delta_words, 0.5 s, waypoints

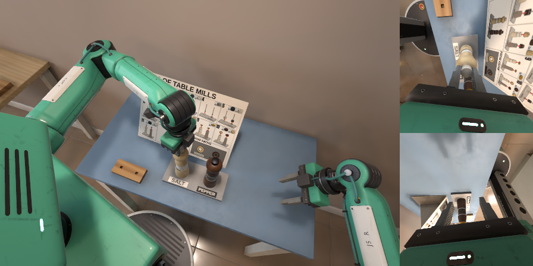R 292 624 193, -50 86 7, -15 0 -99, 60. L -39 596 319, 0 100 -1, 57 0 82, 25. Base. Camera 806, 4 84 54, 100 -4 0

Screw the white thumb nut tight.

R right 0 tipaway 0 L down 1 ccw 3 open 17 B500500500
